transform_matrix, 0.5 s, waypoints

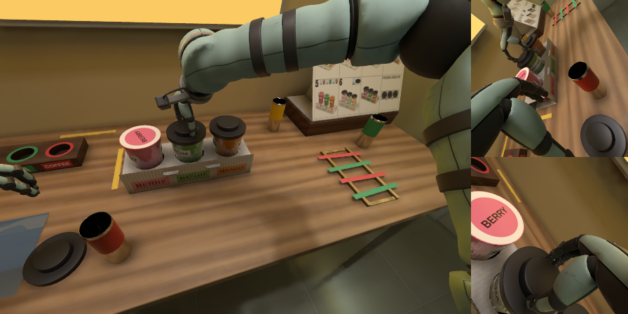R 607 -44 152, 1 0 -100, 97 25 1, 51, tips 12 7 105, 18 71 105, 3 70 105. L 424 246 174, 0 0 -100, -50 87 0, 81, tips 13 14 101, 18 -92 102, 4 -93 104. Base. Head -17 31. Camera 198 -25 432, 68 -25 -69, -29 -96 7
right matrix: -0.252 0.968 0.007 0.607 0.968 0.252 -0.002 -0.044 -0.004 0.006 -1.000 0.152; gripper: 0.051; thumb: 0.012 0.007 0.105; index: 0.018 0.071 0.105; middle: 0.003 0.070 0.105
left matrix: -0.868 -0.496 0.002 0.424 -0.496 0.868 0.001 0.246 -0.002 -0.001 -1.000 0.174; gripper: 0.081; thumb: 0.013 0.014 0.101; index: 0.018 -0.092 0.102; middle: 0.004 -0.093 0.104
base: 0.000 0.000 0.000
head: -0.301 0.539

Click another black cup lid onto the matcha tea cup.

right matrix: -0.252 0.968 0.001 0.609 0.968 0.252 -0.006 -0.043 -0.006 -0.001 -1.000 0.152; gripper: 0.052; thumb: 0.012 0.006 0.105; index: 0.018 0.072 0.105; middle: 0.003 0.071 0.105
left matrix: -0.868 -0.496 0.001 0.426 -0.496 0.868 0.001 0.246 -0.001 0.000 -1.000 0.173; thumb: 0.013 0.015 0.102
